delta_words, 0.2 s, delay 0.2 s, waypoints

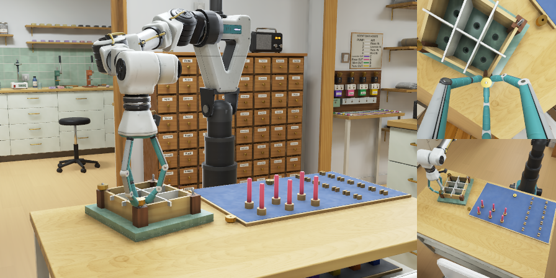R -156 301 1026, 0 100 0, 61 0 -79, 22, tips 0 -18 199, 14 8 199, -15 8 199. Base. Camera 1145, 0 16 99, 100 0 0

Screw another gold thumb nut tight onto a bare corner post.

R away 1 cw 61 close 14t500511497i484490493m517490493 B500500500
